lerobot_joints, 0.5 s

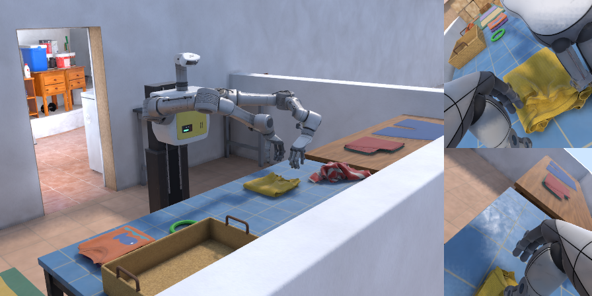R joints 103 22 -99 100 97 -31 6, 532 186 114, -1 -9 -100, 0 100 -9, 49, tips 13 18 134, 25 83 135, 6 84 135, -11 84 132. L joints 71 59 -67 90 113 -65 -51, 668 219 109, 0 6 -100, 1 100 6, 49, tips 13 -18 134, 25 -83 136, 7 -84 135, -11 -84 131. Torso joints 676. Base. Camera 1877 -1523 810, -68 68 -28, 71 70 -3
{"right_j1.pos": 103.3, "right_j2.pos": 22.2, "right_j3.pos": -98.8, "right_j4.pos": 100.3, "right_j5.pos": 97.2, "right_j6.pos": -31.5, "right_j7.pos": 6.2, "right_grip.pos": 48, "right_thumb_x.pos": 13.2, "right_thumb_y.pos": 17.8, "right_thumb_z.pos": 133.9, "right_index_x.pos": 25.1, "right_index_y.pos": 83.3, "right_index_z.pos": 135.1, "right_middle_x.pos": 6.5, "right_middle_y.pos": 83.5, "right_middle_z.pos": 135.2, "right_ring_x.pos": -11.2, "right_ring_y.pos": 83.8, "right_ring_z.pos": 131.6, "left_j1.pos": 71.4, "left_j2.pos": 58.9, "left_j3.pos": -67.2, "left_j4.pos": 90.3, "left_j5.pos": 113.3, "left_j6.pos": -65.0, "left_j7.pos": -51.1, "left_grip.pos": 47, "left_thumb_x.pos": 13.3, "left_thumb_y.pos": -18.2, "left_thumb_z.pos": 134.0, "left_index_x.pos": 25.1, "left_index_y.pos": -83.3, "left_index_z.pos": 135.5, "left_middle_x.pos": 6.6, "left_middle_y.pos": -83.5, "left_middle_z.pos": 135.3, "left_ring_x.pos": -11.4, "left_ring_y.pos": -84.2, "left_ring_z.pos": 131.3, "t1.pos": 676.0, "forward.pos": 0.0, "left.pos": 0.0, "turn_left.pos": 0.0}

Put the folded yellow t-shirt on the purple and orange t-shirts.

{"right_j1.pos": 102.9, "right_j2.pos": 21.8, "right_j3.pos": -98.7, "right_j4.pos": 99.6, "right_j5.pos": 96.8, "right_j6.pos": -31.0, "right_j7.pos": 6.0, "right_grip.pos": 48, "right_thumb_x.pos": 13.0, "right_thumb_y.pos": 17.6, "right_thumb_z.pos": 133.9, "right_index_x.pos": 25.0, "right_index_y.pos": 83.4, "right_index_z.pos": 135.1, "right_middle_x.pos": 6.4, "right_middle_y.pos": 83.4, "right_middle_z.pos": 135.1, "right_ring_x.pos": -11.2, "right_ring_y.pos": 83.9, "right_ring_z.pos": 131.6, "left_j1.pos": 72.2, "left_j2.pos": 58.7, "left_j3.pos": -67.6, "left_j4.pos": 90.2, "left_j5.pos": 112.6, "left_j6.pos": -65.7, "left_j7.pos": -50.3, "left_grip.pos": 47, "left_thumb_x.pos": 13.2, "left_thumb_y.pos": -18.0, "left_thumb_z.pos": 134.0, "left_index_x.pos": 25.1, "left_index_y.pos": -83.3, "left_index_z.pos": 135.5, "left_middle_x.pos": 6.5, "left_middle_y.pos": -83.6, "left_middle_z.pos": 135.3, "left_ring_x.pos": -11.4, "left_ring_y.pos": -84.4, "left_ring_z.pos": 131.3, "t1.pos": 676.0, "forward.pos": 0.0, "left.pos": 0.0, "turn_left.pos": 0.0}
